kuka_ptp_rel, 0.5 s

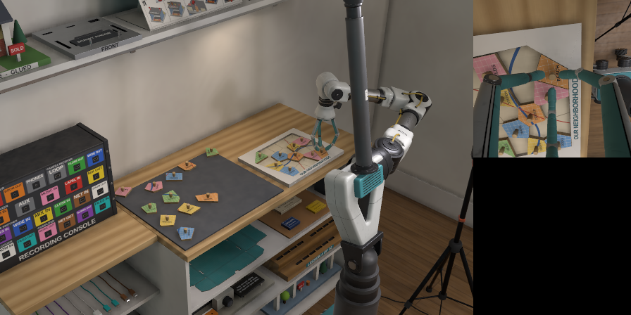R joints 117 80 -84 135 107 -103 -85, 449 -340 47, 1 0 -100, -80 60 0, 28, tips 0 -21 199, 17 10 199, -18 10 199. Torso joints 195. Base. Camera -781 1449 1332, 59 -61 -53, -72 -69 0

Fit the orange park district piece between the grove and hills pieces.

PTP_REL {A1 4.30, A2 -16.22, A3 -1.98, A4 -1.83, A5 4.34, A6 3.21, A7 19.91}
GRIP(33.9)
